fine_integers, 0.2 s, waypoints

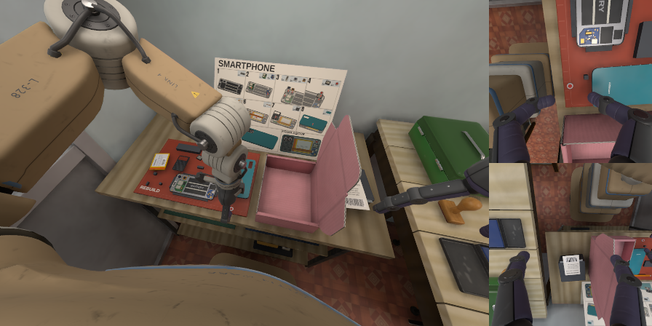R 254 -240 276, 0 0 -100, 0 100 0, 126, tips 0 -74 146, 0 74 147. L 289 106 44, 0 0 -100, 100 2 0, 47, tips 0 34 135, 0 -30 132. Base. Camera 94 17 541, 57 15 -80, 25 -97 0
25369,-24038,27618,4,-31393,2,12610,0,-7439,14612,0,7365,14673,28901,10563,4426,22009,22416,20,4728,0,3380,13547,0,-3008,13181,0,0,0

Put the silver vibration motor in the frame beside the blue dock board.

25367,-24048,27609,4,-31397,0,12610,0,-7436,14613,0,7361,14675,28857,10659,4412,25496,18371,13,3414,0,2939,13025,0,-2008,13081,12,-16,-2
